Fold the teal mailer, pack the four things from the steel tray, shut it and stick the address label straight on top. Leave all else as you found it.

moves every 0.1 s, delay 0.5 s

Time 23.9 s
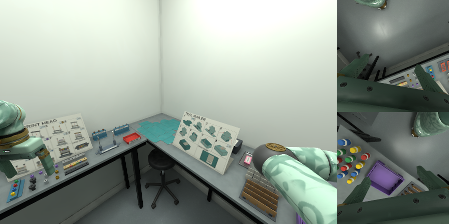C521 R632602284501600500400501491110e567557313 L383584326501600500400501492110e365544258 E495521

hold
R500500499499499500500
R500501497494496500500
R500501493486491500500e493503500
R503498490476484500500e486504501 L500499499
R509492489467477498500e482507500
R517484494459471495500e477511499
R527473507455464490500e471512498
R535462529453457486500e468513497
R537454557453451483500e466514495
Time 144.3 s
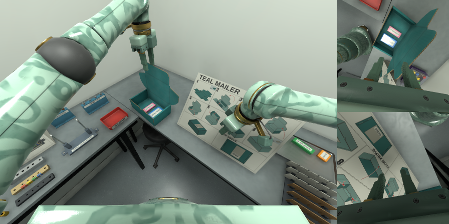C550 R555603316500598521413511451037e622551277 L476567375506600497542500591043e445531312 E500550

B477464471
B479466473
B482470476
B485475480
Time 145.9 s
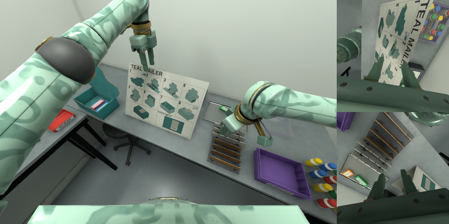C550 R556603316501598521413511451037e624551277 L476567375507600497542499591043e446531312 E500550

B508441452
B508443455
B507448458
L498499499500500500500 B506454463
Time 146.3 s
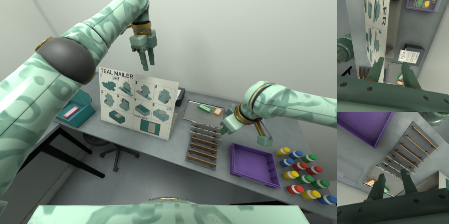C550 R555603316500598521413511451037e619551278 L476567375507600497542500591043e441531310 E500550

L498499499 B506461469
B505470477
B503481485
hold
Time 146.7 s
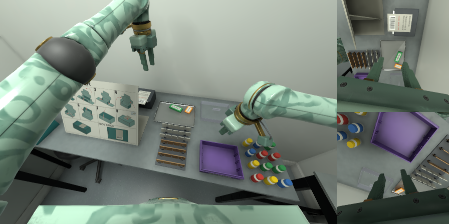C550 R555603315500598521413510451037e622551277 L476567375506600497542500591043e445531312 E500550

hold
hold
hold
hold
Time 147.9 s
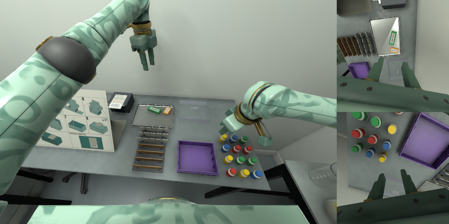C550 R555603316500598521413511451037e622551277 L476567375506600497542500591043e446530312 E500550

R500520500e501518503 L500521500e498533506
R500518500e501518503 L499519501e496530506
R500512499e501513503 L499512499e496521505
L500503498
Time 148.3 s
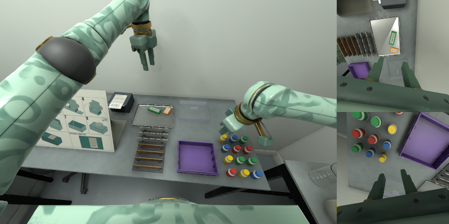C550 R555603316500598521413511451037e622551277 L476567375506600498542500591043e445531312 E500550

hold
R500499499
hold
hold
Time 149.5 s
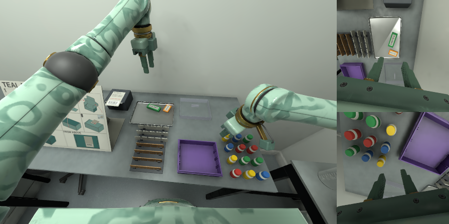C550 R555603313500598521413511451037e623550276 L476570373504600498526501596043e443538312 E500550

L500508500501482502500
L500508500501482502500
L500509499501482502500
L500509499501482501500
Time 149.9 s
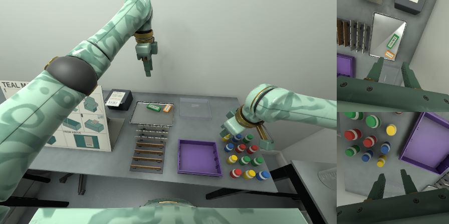C550 R555603313500598521413511451037e623550276 L476574372502600500500500600043e441540312 E500550

L499509499501483501500
L499508499501483501500
L500508499502482502500
L501508499502482502500
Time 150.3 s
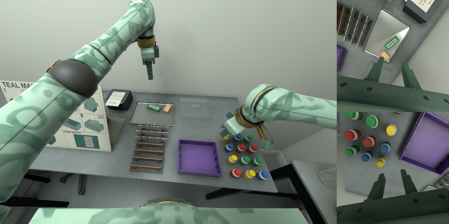C550 R555603313500598521413511451037e623550276 L476578372498600501471499596043e441542312 E500550

L500508499502482501500
L500509499502482501500
L500509499502482501500
L500509499502483501500
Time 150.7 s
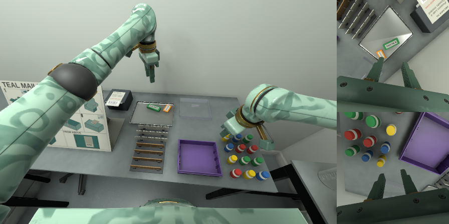C550 R555603313500598521413511451037e623550276 L476581372496600502450496587043e440544312 E500550

L500508499502483501500
L499508499502482501500
L499508500502482501500
L499508500503482501500
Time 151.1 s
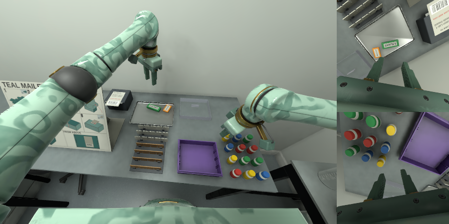C550 R555603313500598521413511451037e623550276 L476585372493600503429493571043e439546312 E500550

L500509499503483501500
L500509499503483501500
L500508499503482501500
L500508499503482501500
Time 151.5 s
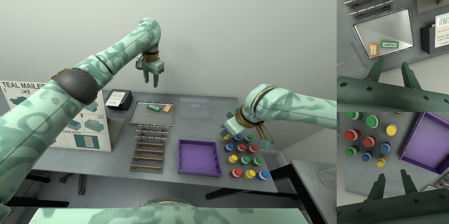C550 R555603313500598521413511451037e623550276 L476589372491600504414490550043e439547312 E500550

L500508499503483501500
L500509499503483501500
L500509499504482501500
L500508499504482500500
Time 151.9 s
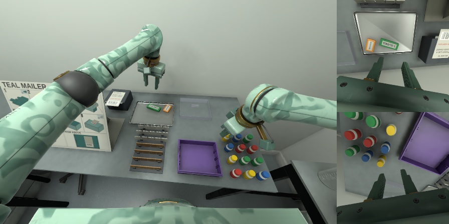C550 R555603313500598521413511451037e623550276 L476593372488599506404487526043e439549312 E500550

L500508499504483500500
L500508499504483500500
L500508500504483500500
L500509500504483500500
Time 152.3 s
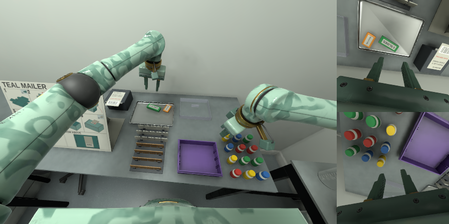C550 R555603313500598521413511451037e623550276 L476597372485599507401485500043e439550311 E500550

L500509499504483501500
L500508499504482501500
L500508499505482500500
L500508499505483500500
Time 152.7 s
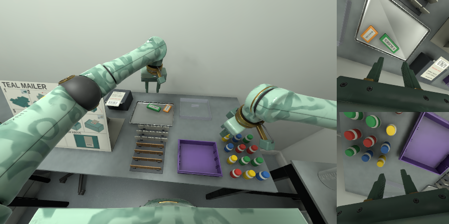C550 R555603313500598521413511451037e623550276 L476601372483598508405486471043e439551311 E500550

L500508499505483500500
L500508499505483500500
L500509499505483500500
L500509499505483500500
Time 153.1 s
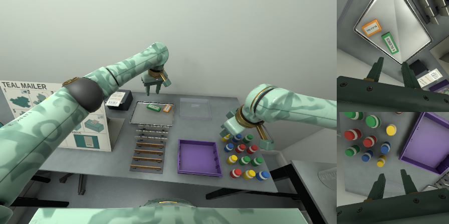C550 R555603313500598521413511451037e623550276 L476605371480597509416488447043e440553311 E500550

L500508499505483500500
L500508499505483500500
L500508500506483500500
L499508500506484500500
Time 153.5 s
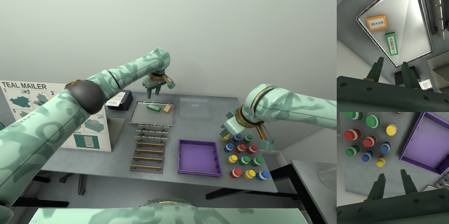C550 R555603313500598521413511451037e623550276 L476608371477597511430491429043e441555310 E500550

L500505499503490499500
hold
L500499500500500500500
hold
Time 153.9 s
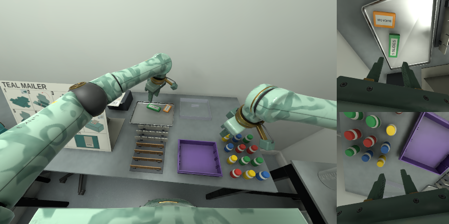C550 R555603313500598521413511451037e623550276 L476612371474596512450497413043e443556310 E500550

hold
L499516499
L498532499
L498536499
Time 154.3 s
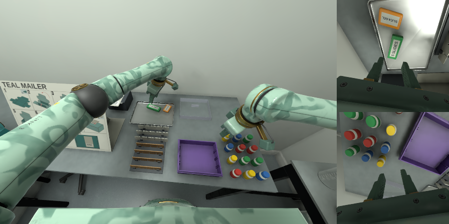C550 R555603313500598521413511451037e623550276 L476613371474596512458500409043e443557310 E500550

L499529500
L499523499
L500518499
L500510500
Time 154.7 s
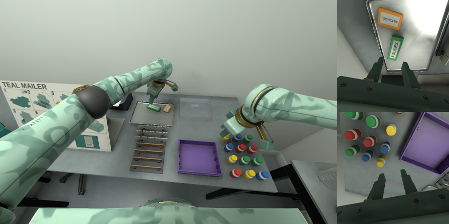C550 R555603313500598521413511451037e623550276 L475620371473596512458499409043e444560309 E500550

L500505500
hold
hold
L500499499500499500496
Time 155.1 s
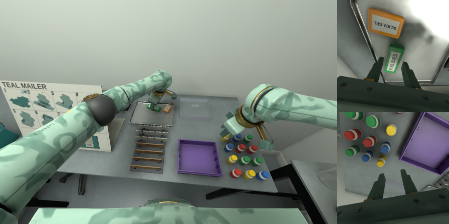C550 R555603313500598521413511451037e623550276 L475630371474596512458499409043e448564307 E500550

hold
L500499500500500500496
hold
L500499500500500500496
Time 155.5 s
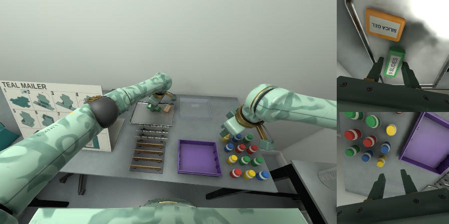C550 R555603313500598521413511451037e623550276 L475632371474596512458500409043e448565307 E500550

hold
L500500499500500500496
hold
L500500499500500500496
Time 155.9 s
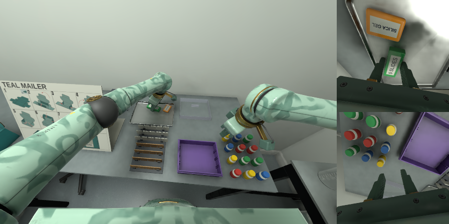C550 R555603313500598521413511451037e623550276 L475631371473596512458500409032e449565307 E500550

hold
hold
R485502513501507500503 L497482496500502500500e479493505
R471504527501513501504 L494466491500505499500e463488509
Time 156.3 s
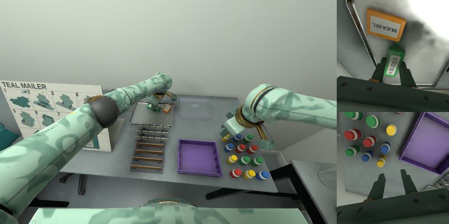C550 R555603313500598521413511451037e623550276 L475631371473596512458500409031e449565307 E500550

R462505535501516501500 L489466486499509498500e455489506
R462505535502517501500 L486477481497513498500
R463506534503517502500 L485484477497516499500
R464505534503517502503 L485488475498517499500
R463505535503517502500 L484491474498517499500
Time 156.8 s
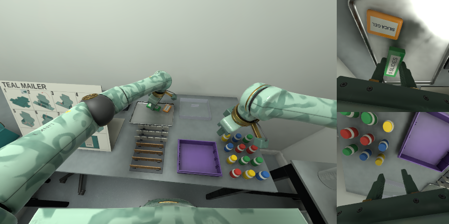C550 R549604318502598522409510460041e617551283 L474624370474596513455500411031e440562309 E500550

R462505535503517502500 L484492474498516498500
R463505535504516502500 L484492474498516499500
R463505535504516502500 L484492474499517499500
R463505535504517503500 L484492474499517499500
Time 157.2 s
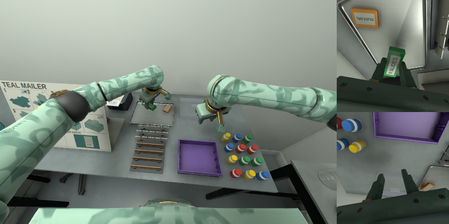C550 R534607333506597523402510483044e600553298 L469617361479597516437499422031e423561308 E500550

R463505535504517503503 L484492474499517499500
R463505535504517503500 L484492474500517500500
R464505534504516503500 L484492474500517500500
R465505533504515503500 L484492474500517500500
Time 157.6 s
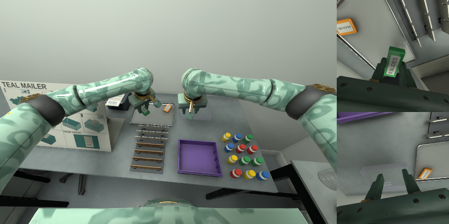C550 R519609348510596525401508507044e581554307 L462614350485597519421500439031e408561303 E500550

R468505530504514502500 L484492474500517500500
R480503519504509501500 L484492474500517500500
R492501507 L484492474501517500500
L485492474501516500500
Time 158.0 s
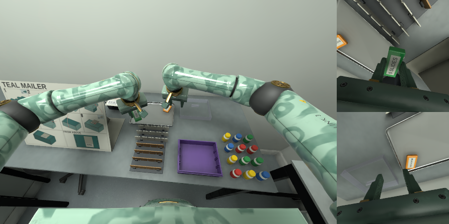C550 R504612362513596527405504531047e559555311 L456611340491597522408500460031e395560297 E500550

R501499500 L485492474501516500500
L484492475502517500500
L484492475502517500500
L485492474502516501500
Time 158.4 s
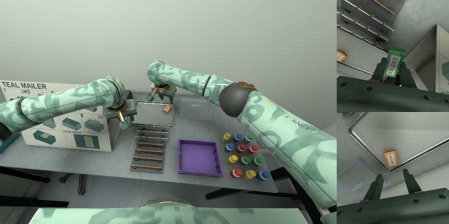C550 R495613371515595529410501544047e544555309 L449608329497597524401501484031e384559288 E500550

L486492476502515501500
L491495485502510501500
hold
L500500499
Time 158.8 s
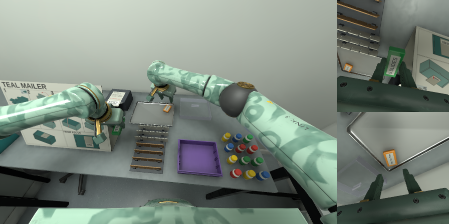C550 R495613371515594529410500544047e544555309 L442605318504596527400501508031e374557277 E500550

hold
R500502499500500500497
R500516499
R501532500500501500500
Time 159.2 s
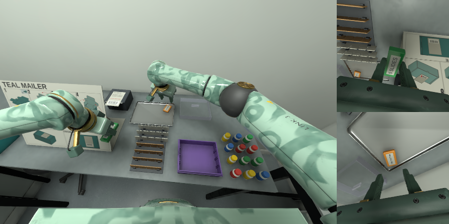C550 R495613371515594530410500544047e544555310 L439603312507596529403500523031e368555269 E500550

R501536500
R500531500
R500523500
R500518499
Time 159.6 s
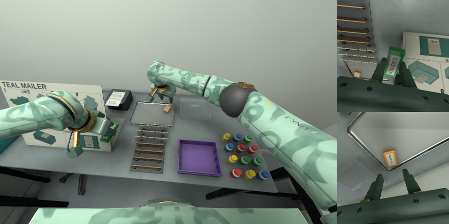C550 R495616371514594529410500544044e543556309 L439603312507596529403500523031e368555269 E500550

R500511499
R501505500
hold
hold
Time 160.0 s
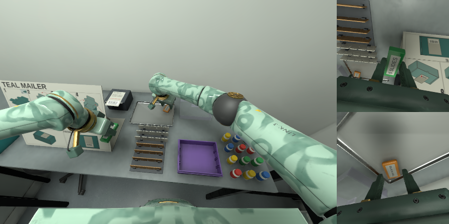C550 R495630371515594529410500544044e539563306 L439603312507596529403500523031e368555269 E500550

R501502500499500500496
hold
R501502500500500500496
hold
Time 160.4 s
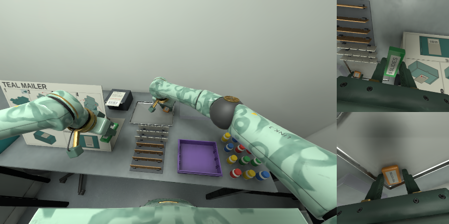C550 R495632371515594530410500544044e538564306 L439603312507596529403500523031e368555269 E500550

R501502500500500500496
hold
R501502500500500500496
hold
hold
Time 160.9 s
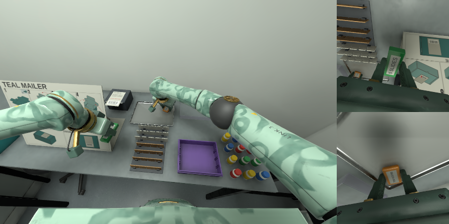C550 R495632371514595529410500544036e538564306 L439603312507596529403500523031e368555269 E500550

R502483493 L503484501
R504465485500498500500 L505469501
R508461471500496500500e543485511 L507462501
R511471457499495500500e545488508 L507465500
R512480449499494500500 L504478500
R512485447499494499500 L501492500
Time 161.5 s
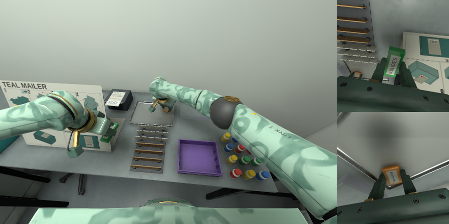C550 R495631371515595529410500544035e541564307 L439603312507596528403500523031e368554270 E500550

R512486446499494499500 L500499500
R511486446499494499500
R512486446499494500500
R512487446499494500500
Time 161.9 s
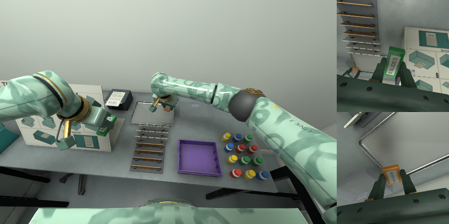C550 R499617354511594531407499538035e559559310 L441587312507596529403500523031e370547274 E500550

R512487449499495499500
R510488454500495499500
R507493471
R503497488
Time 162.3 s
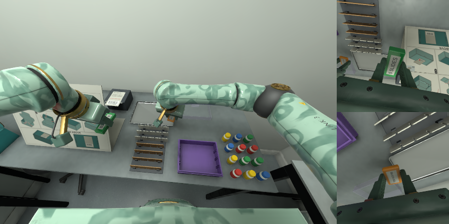C550 R503612332509594532404499529035e570555310 L441587312507596528403500523031e370547274 E500550

hold
hold
hold
B500502500
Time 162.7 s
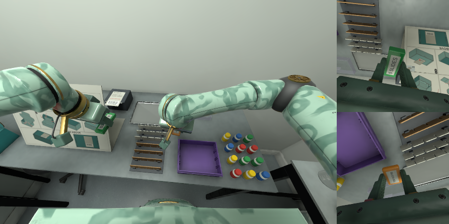C550 R507608315507594532403499523035e574549310 L441587312507596529403500523031e370547274 E500550

B499505500
B498509501
B498512501
B498516501
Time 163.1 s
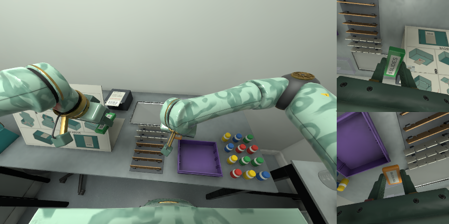C550 R507608315507595532403500523035e574548310 L441587312506596528403500523031e370547274 E500550

B497520501
B496523501
B496527501
B495530501
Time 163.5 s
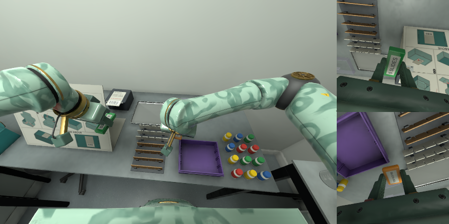C550 R507608315507595532403500523035e574548310 L441587312506596529403500523031e370547274 E500550

B494533502
B494535502
B494539502
B494541502
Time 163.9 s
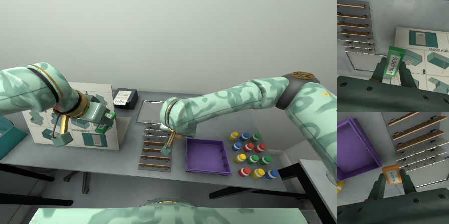C550 R507608314507595532403500523035e573548310 L441587312506596528403500523031e368547274 E500550

B493544502
B492546502
B492548502
B492550503
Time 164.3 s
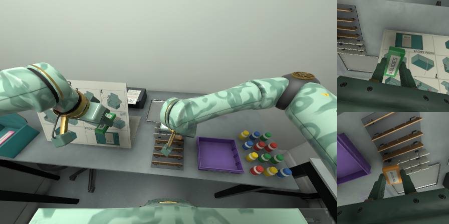C550 R507608315507595532403500523035e572548310 L441587312506596529403500523031e367547274 E500550

B492551503
B491553503
B491554502
B491555502
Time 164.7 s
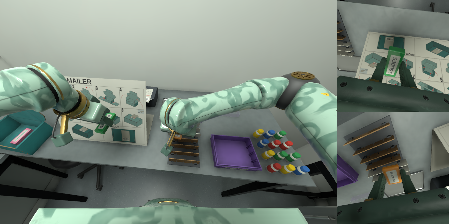C550 R507608314507595532403500523035e571548310 L441587312506596528403500523031e367547274 E500550

B491555503
B491556503
B491556503
B491556503
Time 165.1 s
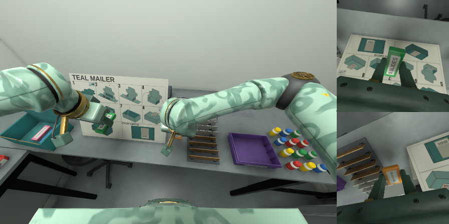C550 R507608315507595532403500523035e574548310 L441587312506596528403500523031e370547274 E500550

B491556503
B491555502
B491554502
B491553503
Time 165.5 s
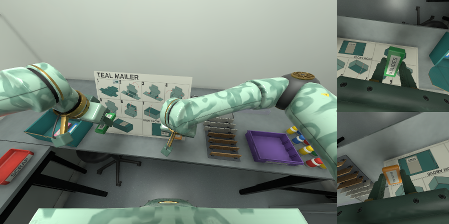C550 R507608315507595532403500523035e574548310 L441587312506596528403500523031e370547274 E500550

B491552503
B492550503
B492549502
B493547502
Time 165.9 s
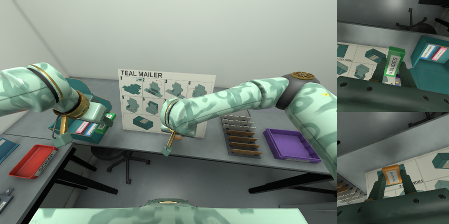C550 R508608314507595532403500523035e571548310 L441587312507596528403500523031e367547274 E500550

B493544502
B493541502
B493539502
L501499499 B494537502
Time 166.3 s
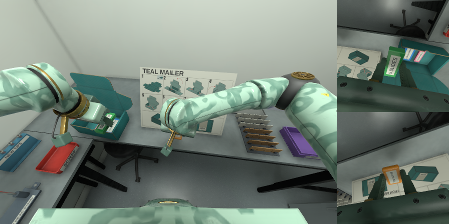C550 R508607315507594532403500523035e572548310 L441587312507596529403500523031e368547274 E500550

B495534502
B495531502
B496527501
B496523501
